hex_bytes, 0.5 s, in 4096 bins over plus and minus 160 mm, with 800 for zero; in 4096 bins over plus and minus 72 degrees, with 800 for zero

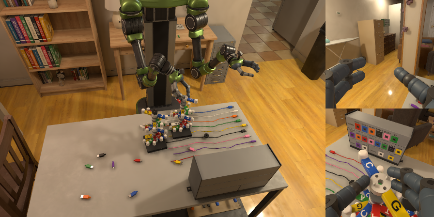R 135 782 860, 43 50 -75, -78 -22 -59, 27, tips 0 -23 145, 12 20 146, -12 23 147. L 547 738 1027, 72 2 -69, -69 14 -71, 44, tips 0 31 146, 12 -30 147, -12 -30 147. Base. Camera 1837, 2 72 70, 100 -2 0

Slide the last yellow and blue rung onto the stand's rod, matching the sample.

7C97F9817800800800E70800800800800800800800800800800800800800800800A73800800800800800800800800800800800800
